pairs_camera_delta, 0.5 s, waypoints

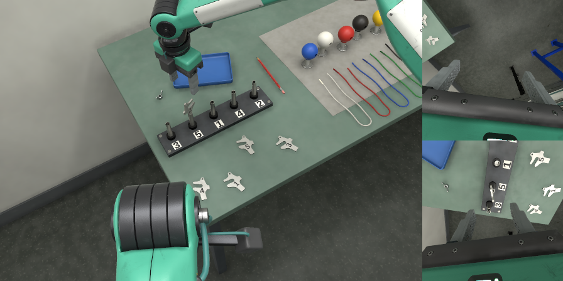R -68 -145 963, 8 53 85, 75 52 -40, 60. L -37 191 557, 8 54 84, -20 83 -52, 110. Camera 937, -7 -54 -84

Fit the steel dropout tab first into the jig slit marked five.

done
